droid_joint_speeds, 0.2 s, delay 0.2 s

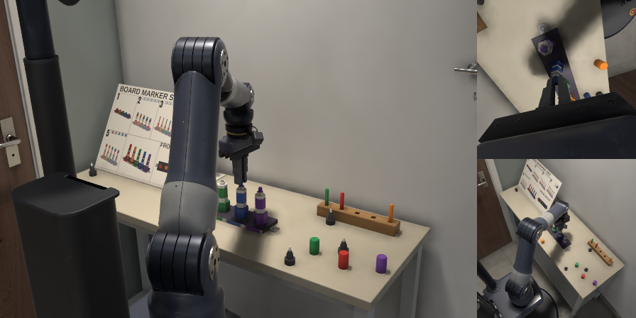R joints -24 33 77 0 70 -62, 501 193 121, 0 0 -100, -100 8 0, 9. Torso joints 454. Base. Camera -554 -592 693, 75 56 -37, 59 -81 -3

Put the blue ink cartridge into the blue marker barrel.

[-0.01, 0.00, 0.01, 0.00, -0.01, 0.01, 1.00, -0.001, 0.000, 0.000, 0.00]
